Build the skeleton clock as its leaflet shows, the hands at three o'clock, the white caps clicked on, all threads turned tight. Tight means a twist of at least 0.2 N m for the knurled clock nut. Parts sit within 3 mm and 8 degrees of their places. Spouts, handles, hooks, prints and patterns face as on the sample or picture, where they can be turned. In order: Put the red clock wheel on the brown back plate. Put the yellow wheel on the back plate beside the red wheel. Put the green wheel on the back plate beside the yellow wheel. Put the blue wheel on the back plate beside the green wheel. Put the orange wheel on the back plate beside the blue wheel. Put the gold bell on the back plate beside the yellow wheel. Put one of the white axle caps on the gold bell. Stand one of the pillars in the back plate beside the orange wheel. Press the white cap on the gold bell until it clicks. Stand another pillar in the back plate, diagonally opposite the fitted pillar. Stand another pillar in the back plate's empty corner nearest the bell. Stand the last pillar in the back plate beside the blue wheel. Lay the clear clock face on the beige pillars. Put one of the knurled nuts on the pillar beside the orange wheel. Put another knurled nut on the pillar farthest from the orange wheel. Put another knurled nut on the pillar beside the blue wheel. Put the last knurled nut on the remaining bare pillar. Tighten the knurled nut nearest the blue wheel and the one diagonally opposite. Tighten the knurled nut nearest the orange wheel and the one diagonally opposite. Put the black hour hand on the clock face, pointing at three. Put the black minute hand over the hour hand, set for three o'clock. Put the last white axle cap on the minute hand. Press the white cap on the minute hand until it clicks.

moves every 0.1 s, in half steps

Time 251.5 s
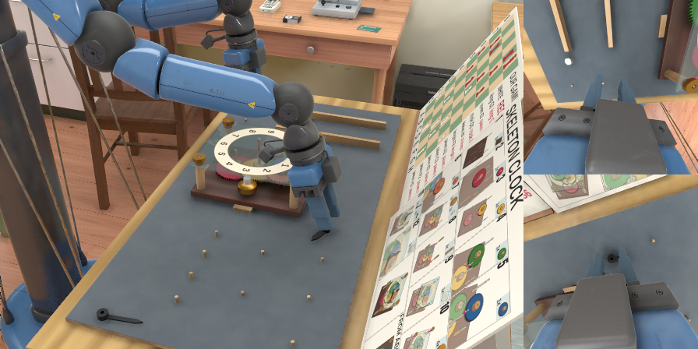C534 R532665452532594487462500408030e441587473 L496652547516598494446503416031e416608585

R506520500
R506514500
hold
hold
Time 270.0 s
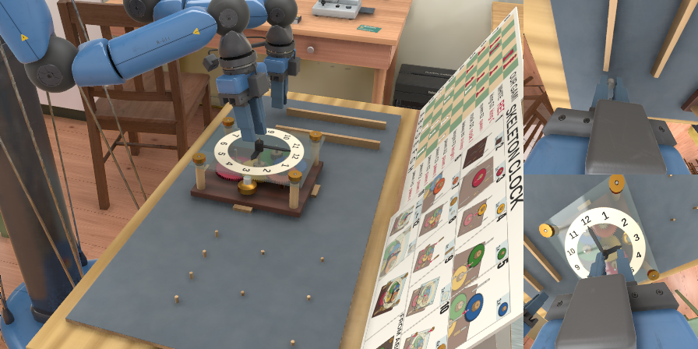C534 R496641486519597487445500417024e412603486 L510662561500600500464500407014e435606581

R429498444502466507500 L491462414500510500500
R424512439502468507500 L490468405499510502500
R424518439502468505500 L488472404499510502500
R429516443501468504500 L490474405497510501500
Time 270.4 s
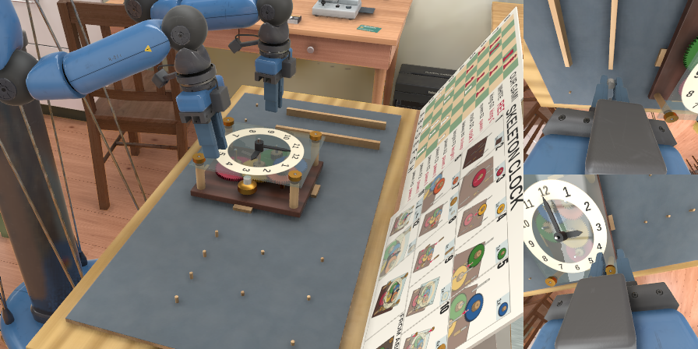C534 R478642472518598494468500405024e396607482 L507653539500600501457501410014e437605576

R442514455501468504500 L492472406497510501500
R458512470501468504500 L490472405499512502500
R478508484499480502500 L490472403499512502500
L490472403497510501500
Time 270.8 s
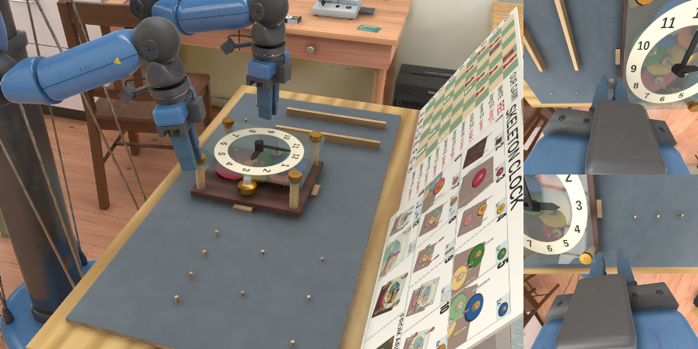C534 R470644466518598497486500401024e386608482 L504646517500600500450500414014e442602567

L492472404498510499500
L492472406500510500500
L490476411499510502500
L491482420497510501500
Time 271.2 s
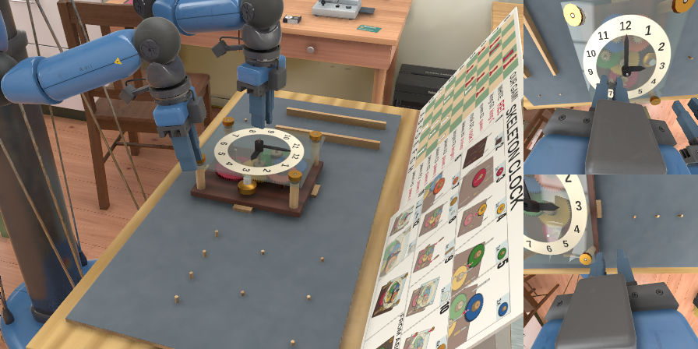C534 R470644466517598497486500401024e386608482 L501640497499600500443500418014e447597555

L496500447498510499500
L501516475500508500500
L503520492
L504514501
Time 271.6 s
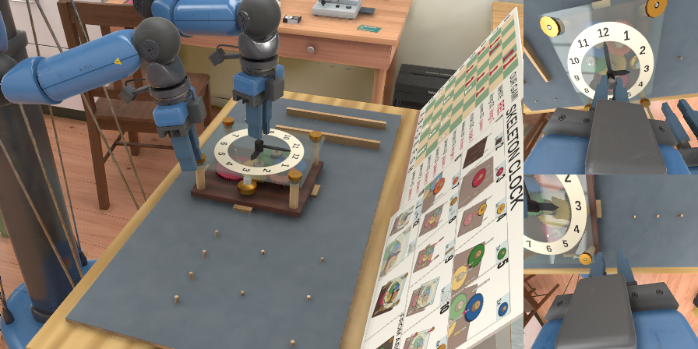C534 R470644466517598497486500401024e386608482 L500642491500600500439500420014e449595551

L503510503
hold
hold
hold
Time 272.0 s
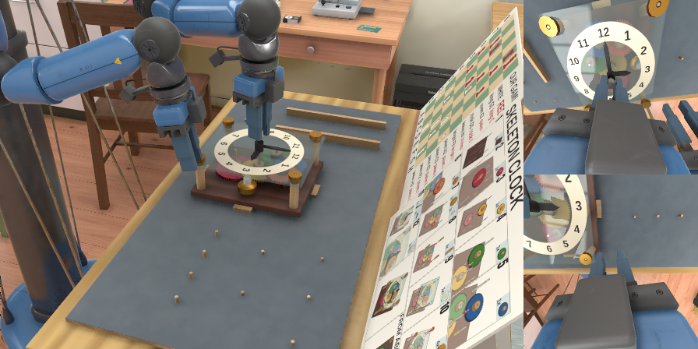C534 R470644466517598497486500401024e386608482 L500643491500600500439500420014e448595551

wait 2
L503502503
hold
L502502501
L502502501
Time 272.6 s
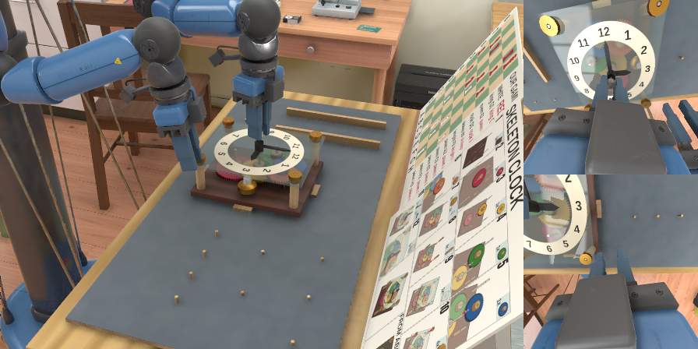C534 R470644466517598497486500401024e386608482 L500642491500600500439500420014e448595551

hold
L504504501
L504514501
L504524501
L501520503
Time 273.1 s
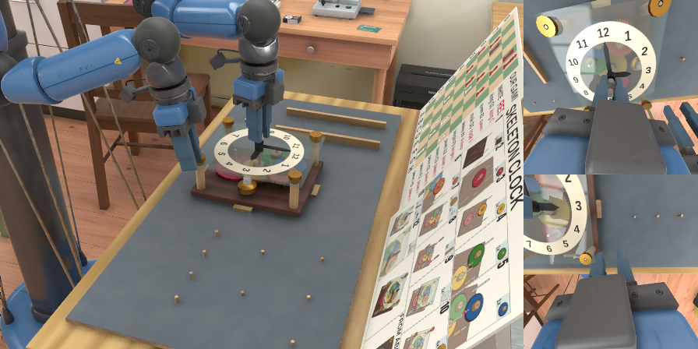C534 R470644466517598497486500401024e386608482 L500645491499600500439500420014e448595551

hold
hold
L504516501
L504524501
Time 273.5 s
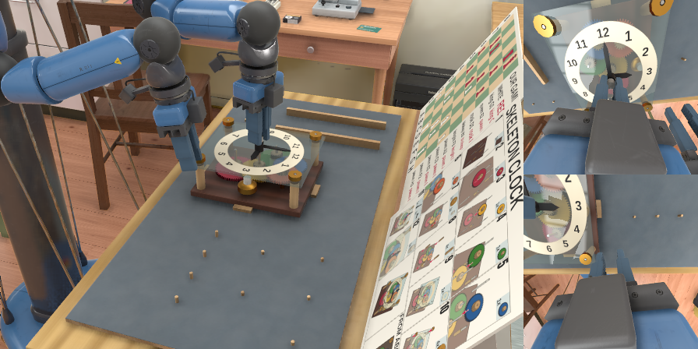C534 R470644466518598497486500401024e386608482 L500645491500600500439500420014e448595551

L501526503
hold
hold
hold
